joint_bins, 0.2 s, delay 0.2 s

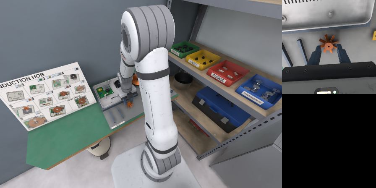R joints -1 18 128 0 34 -6, 454 4 46, -1 0 -100, 13 -99 0, 41. Torso joints 419. Base. Camera -4 117 648, 60 -27 -75, -41 -91 0

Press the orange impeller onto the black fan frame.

128 130 128 128 125 128 94 128 128 128 128
